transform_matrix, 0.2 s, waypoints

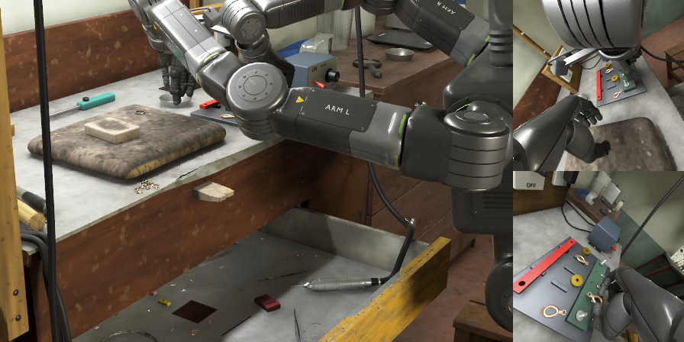R 545 -121 956, -1 -1 -100, -15 -99 1, 6, tips 18 32 107, 18 60 108, 7 45 63, -10 43 56, -22 42 51. L 653 26 1003, 0 0 -100, -20 98 0, 40, tips 15 -20 124, 21 -74 125, 4 -74 125, -12 -75 122, -28 -77 109. Base. Camera -160 1397 1458, 40 -84 -36, -90 -44 2
right matrix: 0.989 -0.148 -0.005 0.545 -0.148 -0.989 -0.008 -0.121 -0.004 0.009 -1.000 0.956; gripper: 0.006; thumb: 0.018 0.032 0.107; index: 0.018 0.060 0.108; middle: 0.007 0.045 0.063; ring: -0.010 0.043 0.056; little: -0.022 0.042 0.051
left matrix: -0.980 -0.199 0.002 0.653 -0.199 0.980 0.000 0.026 -0.002 -0.001 -1.000 1.003; gripper: 0.040; thumb: 0.015 -0.020 0.124; index: 0.021 -0.074 0.125; middle: 0.004 -0.074 0.125; ring: -0.012 -0.075 0.122; little: -0.028 -0.077 0.109
base: 0.000 0.000 0.000

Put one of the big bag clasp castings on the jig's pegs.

right matrix: 0.991 -0.130 -0.027 0.546 -0.130 -0.991 0.000 -0.121 -0.026 0.003 -1.000 0.952; gripper: 0.000; thumb: 0.018 0.035 0.105; index: 0.019 0.054 0.106; little: -0.021 0.041 0.051
left matrix: -0.980 -0.199 0.002 0.653 -0.199 0.980 0.001 0.026 -0.002 0.001 -1.000 1.003; thumb: 0.015 -0.019 0.124; middle: 0.004 -0.075 0.125
